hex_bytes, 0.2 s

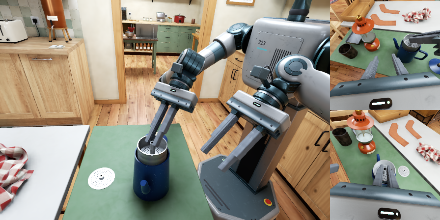R -14 334 381, -39 71 -59, -83 0 56, 14. L 137 304 300, -62 71 -34, -48 0 88, 51. Camera 529, 3 52 86, 100 -6 0

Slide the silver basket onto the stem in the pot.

7497FE8B5800800800FFA8008008008008008009A8
